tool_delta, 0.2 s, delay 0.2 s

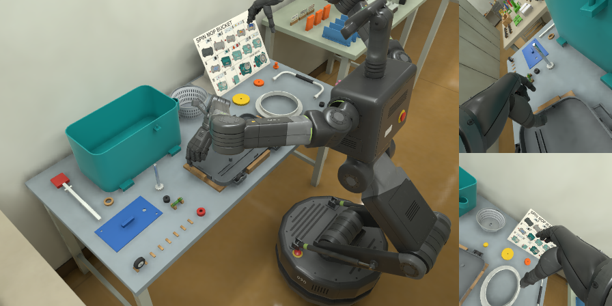R 125 721 1433, 0 100 0, -75 0 66, 96, tips 15 -12 123, 21 106 124, 4 106 125, -13 107 122, -28 104 102. L -118 1050 1019, 0 100 0, 66 0 76, 42, tips 15 -8 124, 15 -85 125, 7 -43 74, -10 -40 66, -21 -39 59. Base. Camera 1848, 0 71 71, 100 0 0

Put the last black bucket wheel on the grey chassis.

R500500499500500500500 L470402497501500500499t500499500i500500500m500500500r500500500l501500500 B500500500
